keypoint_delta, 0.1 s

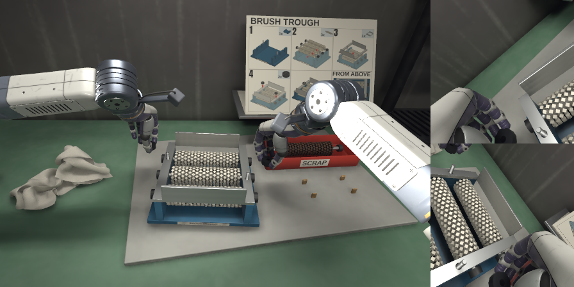R 141 371 483, 0 100 0, -53 0 85, 20, tips 16 32 123, 21 67 125, 4 67 125, -13 62 122, -28 64 110. L -151 372 535, 0 100 0, 0 0 -100, 21, tips 15 -31 123, 21 -67 125, 4 -67 125, -12 -63 122, -27 -65 109. Base. Camera 507, 2 56 83, 100 -4 0

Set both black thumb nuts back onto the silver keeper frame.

R467486484498500517504500484t502525490i500483494m501490497r500500500l500500500 L532486498504500516491500484t502475491i499516495m501508497r500500500l500499500 B500500500
